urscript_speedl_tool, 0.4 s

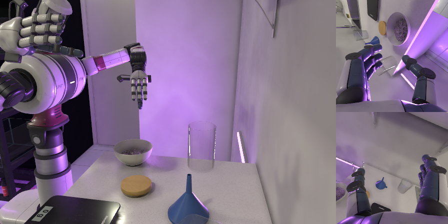R -234 22 625, 100 9 2, 5 -40 -92, 126, tips 0 -75 145, 23 74 147, 0 74 147, -23 74 147. L -118 275 1057, 9 67 -74, -6 74 67, 46, tips 0 33 145, 23 -31 147, 0 -31 147, -23 -31 147. Camera 487, 0 29 96, 100 0 0

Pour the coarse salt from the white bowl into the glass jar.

speedl(in_tool([0.000, 0.000, 0.000, 0.00, 0.00, 0.00]), a=5) # right
rq_move(0) # right
set_thumb([0.000, 0.000, 0.000]) # right
set_index([0.000, 0.000, 0.000]) # right
set_middle([0.000, 0.000, 0.000]) # right
set_ring([0.000, 0.000, 0.000]) # right
speedl(in_tool([0.002, 0.049, 0.121, -0.14, -0.10, 0.41]), a=5) # left
rq_move(161) # left
set_thumb([0.000, 0.000, 0.000]) # left
set_index([0.000, 0.000, 0.000]) # left
set_middle([0.000, 0.000, 0.000]) # left
set_ring([0.000, 0.000, 0.000]) # left
